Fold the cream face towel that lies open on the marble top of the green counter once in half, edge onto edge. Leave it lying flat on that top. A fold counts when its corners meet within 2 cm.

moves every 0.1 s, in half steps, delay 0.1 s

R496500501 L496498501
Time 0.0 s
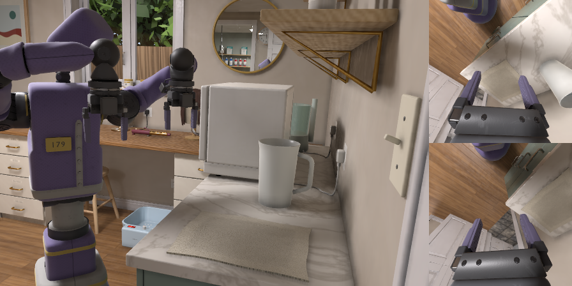C513 R440547441500600500587500549068e386509431 L477547492500600500587500549068e470508548

R510504497497496497500 L503504495499496498500
R529514492494488493495 L512514484499488496495
R546524487493482490500 L518524476497482497500
R554530485490480486497 L522530473495478497497
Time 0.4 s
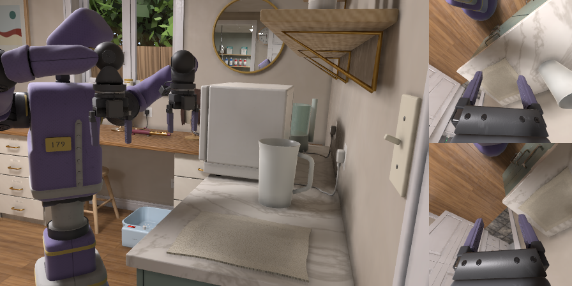C513 R445549440503600497584499554063e388510431 L479549490502600500584499554063e471507546

R558536486487476485500 L523536471495476495500
R560542485487474483497 L524542468496474495497
R560550485486472481500 L524550468496472495500
R560558483484470482497 L524556468494470493497
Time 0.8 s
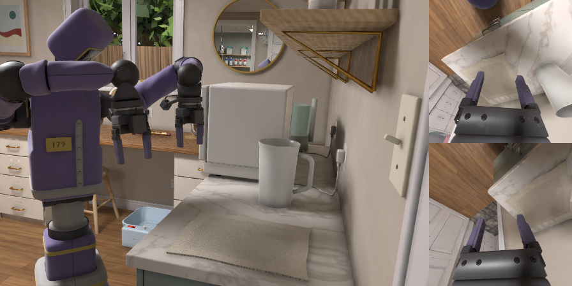C513 R457557437513599491574496567057e395515434 L485557484504600498574498567057e474506540

R558562486484470482500 L523562471494470493500
R554566487486472481497 L522568473494470493497
R549572488486472481500 L518572476494470493500
R543574490486472481497 L515574479494472493497
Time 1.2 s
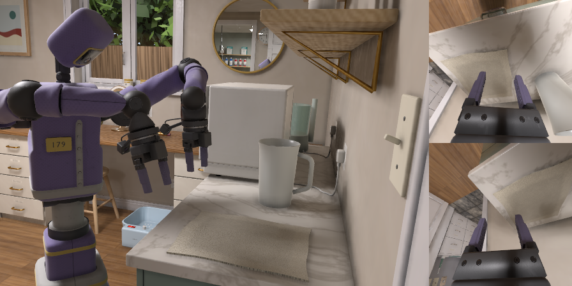C513 R471571433529595486557495582051e401525435 L491571477509599496557498582051e479507532

R535572492486472481500 L514572482495474495500
R529570494487474483500 L513570486495476495500
R524566495488478487500 L509566489495478495500
R518560497490482488500 L506560492495480495500
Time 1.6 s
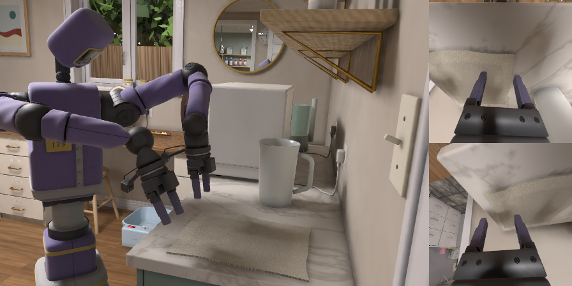C513 R481589431545588484536498593048e403536436 L495590472515599495537499593048e483511522

R510542499493488491500 L503540495497486497500
R501516502496494495497 L498516499499494498497
R495500504499498498497 L496502501500500500497
hold
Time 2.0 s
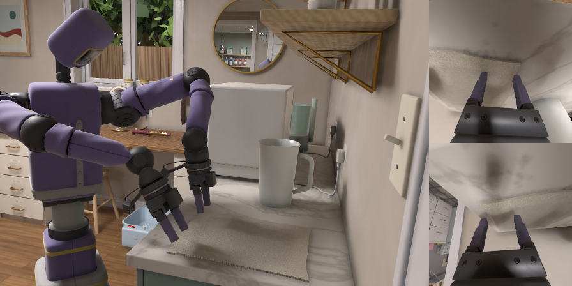C513 R484597430551585485529500596045e404543438 L496598471517598495529500596045e484514516

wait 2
R494498502
hold
R492498502 L494496502
R488496503 L493494504
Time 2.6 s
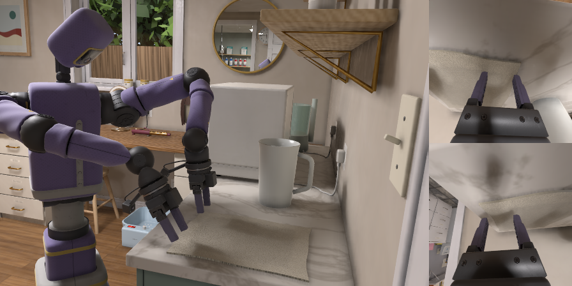C513 R484597430550585485529500596045e404543438 L496598471516599495530500596045e484514516

L495496504
hold
hold
hold
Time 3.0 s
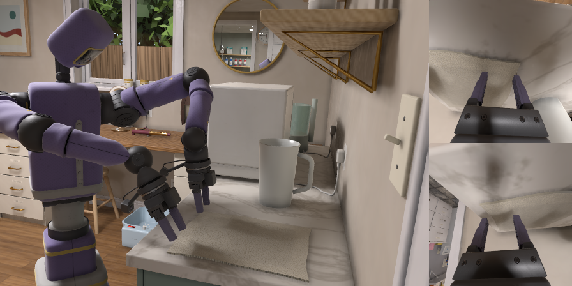C513 R483596430550585485529500596045e404542437 L496597471516599495530500596045e484514516

R497502503 L499502502
R499506502 L501506502
R501508502 L501508502
R501508502 L500508500498498499500
R499506502498500499500 L500508500
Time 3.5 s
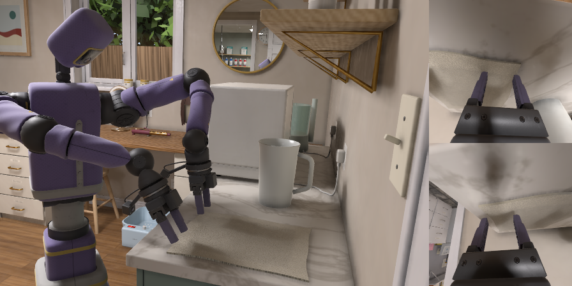C513 R484598430550585485529500596045e405544439 L496599471516599495530500596045e485515516

R497506503 L501508502
R494508502 L499508502
R494510502 L496510501
R494508502 L496510501
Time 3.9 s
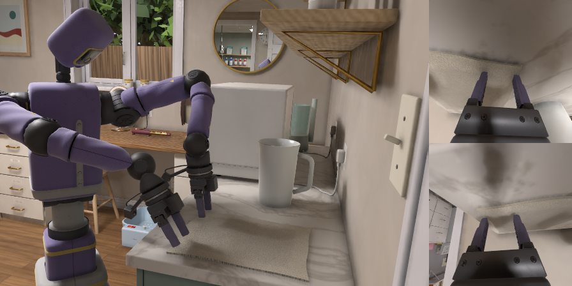C513 R485600430551585484529501596045e405545440 L497601471517598495529501596045e485516515

R494508502 L496508501
R495508504 L497508503
R493508504 L497510503
R494498502 L496498501
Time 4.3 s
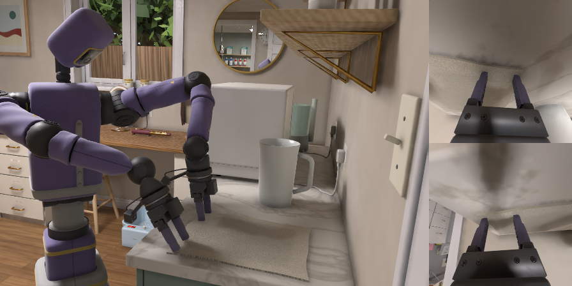C513 R485602430551585484529501596045e406547441 L497603471517598494529501596045e485517514

R494496502
hold
hold
hold
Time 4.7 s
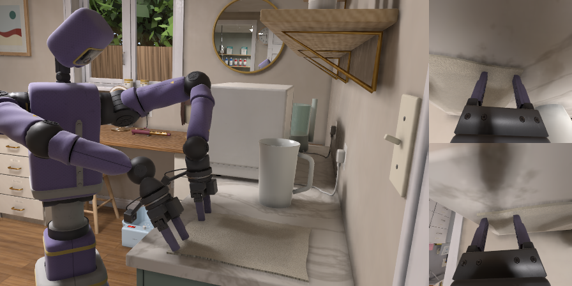C513 R485602430551585484529501596045e406547441 L497603471517598494529500596045e485517514

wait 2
R495500504 L497500503
R497502503
L497502503
hold
L499502502
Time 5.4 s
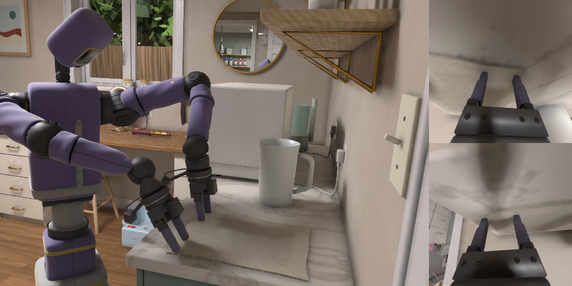C513 R485602430551585484529501596045e406547441 L497603471517598494529501596045e485517514

R496502501
hold
R497502503500500500494 L498504501500500500494
R497502505
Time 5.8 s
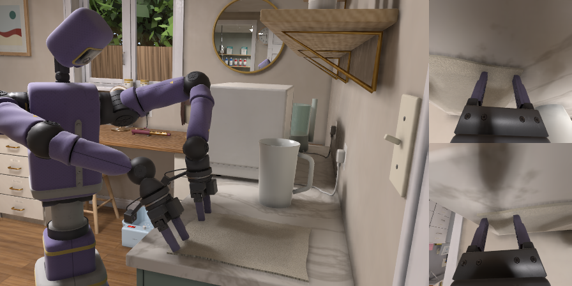C513 R485602430551585484529501596045e406547442 L497603471517598494529501596045e486517514

R497502505500500500492 L497502497500500500490
R498502507 L495502495
R497502505500502500495 L495502495500500500493
R498502507 L495502495
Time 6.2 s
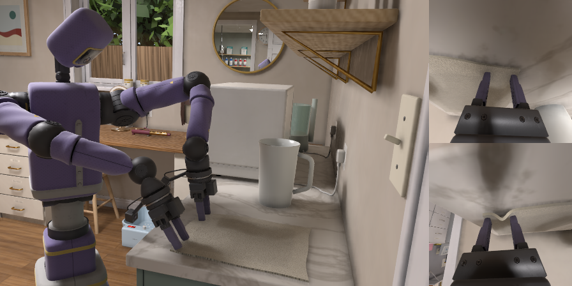C513 R485602431551585484529500596029e407547442 L497603470517598495529500596030e485517513

R496502507500500500494 L497504497499500498494
R496502509 L496502495
R496502509500500500495 L495502495500500500493
R498502509 L495504495
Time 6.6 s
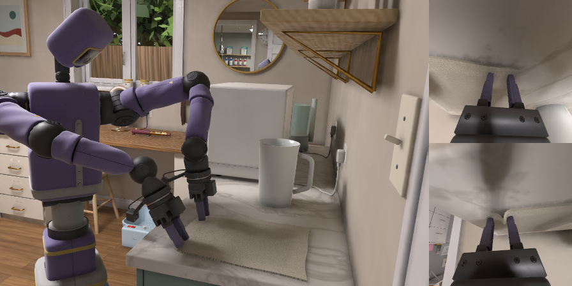C513 R486602432551584484529500596019e407547443 L496603468517598494529500596019e485517511

R498504509500500500494 L495502495500500500494
R496504509 L495502495
R496502509500500500493 L496504495500500500493
R497502511501500502493 L496502493500500500493
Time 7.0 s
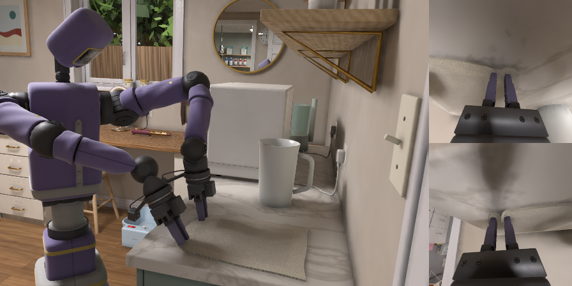C513 R486602434551584484530500596007e407547443 L496603467517598495529500596007e485517510

R499504511 L494502493
L495504495500500500495
hold
hold
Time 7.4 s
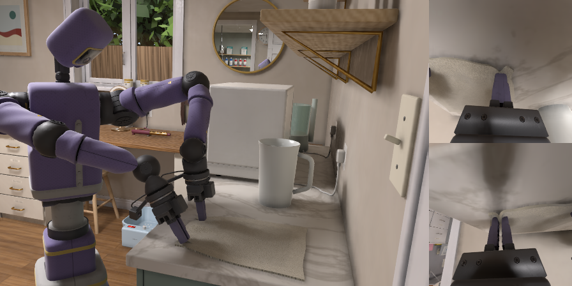C513 R487602435551585484530501595005e408547444 L495603466517598495529500596000e485517508

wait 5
L498494501498500501510
L499484502498500501531
L500480508
L501480512500500500533
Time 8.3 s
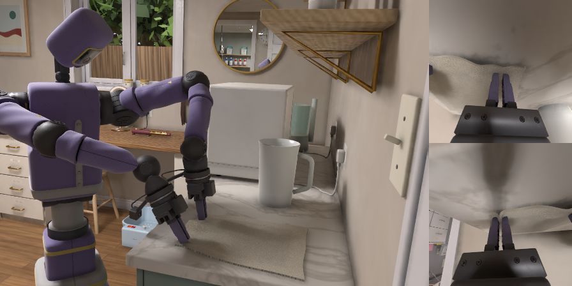C513 R487603435551585484530500595005e408547445 L496602466517598494529501596013e485516509

L503488512500502500500
L502496508
L499498504
hold
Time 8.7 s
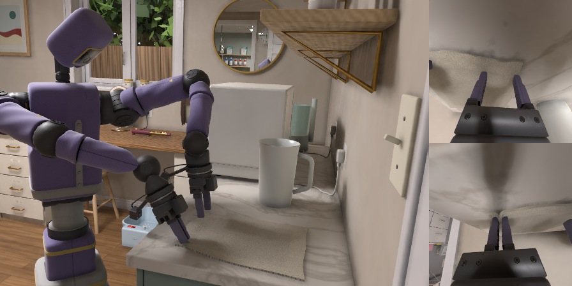C513 R487603435551585484530501595005e408547445 L497599468516598494530501595046e485516513

hold
hold
L498500499
L497502497502502499500
L498504499
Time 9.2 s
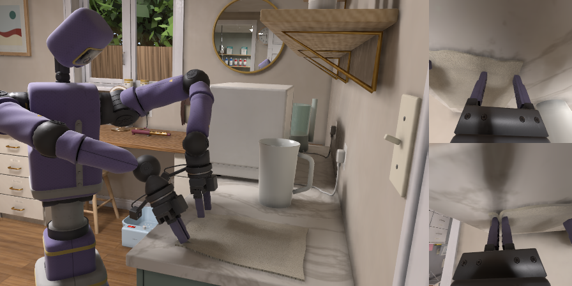C513 R487603435551585484530500595005e408547444 L497600468516598494530500595046e485516513

L498506501
L496510501
L496510501
L496508501
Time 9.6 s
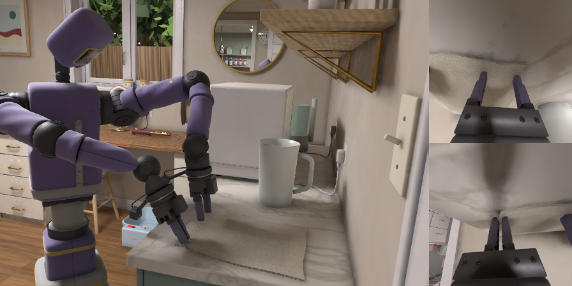C513 R487603435551585484530500595005e408547444 L497602467516598495531500595046e485516511

L496510501
L499510502
L499510502
R494498502 L496498501
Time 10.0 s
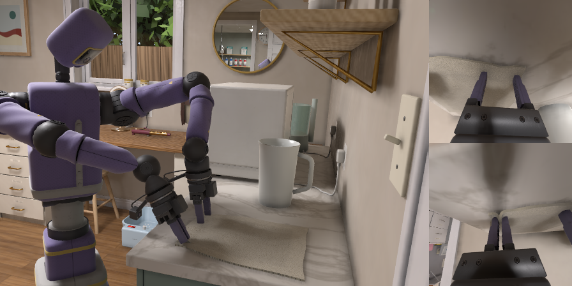C513 R487602435551585484530500595005e408547445 L497603467517598495531500595046e485517510

hold
hold
hold
hold
L497500503
